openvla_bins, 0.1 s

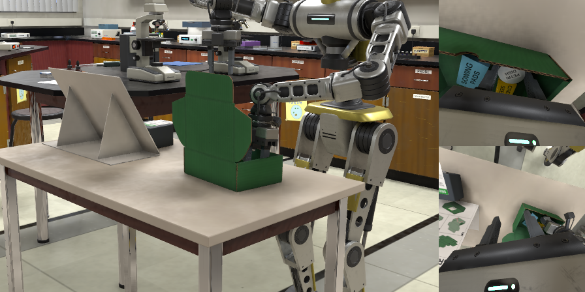R 5 -233 1842, -1 98 22, 95 8 -31, 50. L 96 64 1660, -11 99 13, 62 17 -76, 54. Base. Camera 454, 1 -98 -22

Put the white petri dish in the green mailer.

128 128 128 128 128 128 117 128 130 129 128 128 128 118 128 128 128
